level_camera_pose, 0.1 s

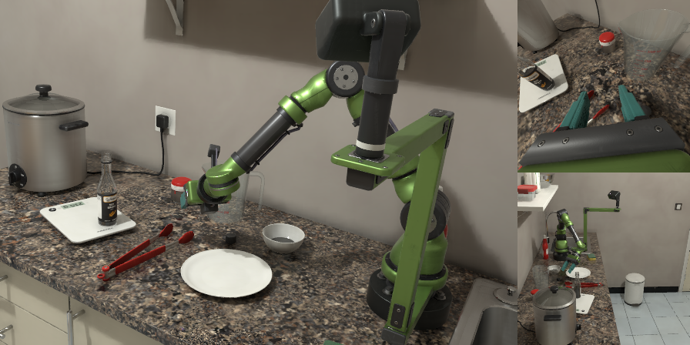R -107 511 1152, -30 57 76, 93 1 36, 54. Camera 625, 3 35 94, 100 -8 0
R473628538470557576593501536054

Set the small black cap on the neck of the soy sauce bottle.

R486632539481559579597500524054
